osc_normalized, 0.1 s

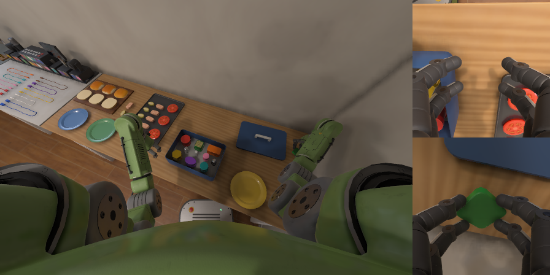R 434 -558 54, -1 -6 -100, 100 -8 -1, 34, tips 19 -25 146, 18 26 145, -18 25 146, -18 -24 146. L 407 302 125, 0 0 -100, 40 92 0, 48, tips 19 32 147, 18 -32 147, -18 -32 147, -18 32 146. Base. Head 0 60. Camera 99 -1 818, 49 0 -87, 0 -100 0

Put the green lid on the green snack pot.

[0.011, 0.094, 0.020, -0.012, 0.002, 0.110, 0.69, 0.000, 0.000, 0.000, 0.000, 0.000, 0.000, 0.000, 0.000, 0.000, 0.000, 0.000, 0.000, 0.000, 0.000, 0.000, 0.000, 0.000, 0.000, 0.24, 0.000, 0.000, 0.000, 0.000, 0.000, 0.000, 0.000, 0.000, 0.000, 0.000, 0.000, 0.000, 0.000, 0.000, 0.000, 0.000, 0.000]
